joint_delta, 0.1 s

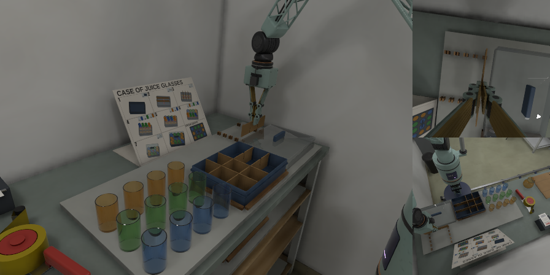R joints 20 40 104 0 35 70, 752 -269 951, 1 0 -100, -100 0 -1, 1. Torso joints 151. Camera 202 780 1363, 57 -72 -40, -77 -64 5

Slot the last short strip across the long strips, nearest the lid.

R494470496502541489499
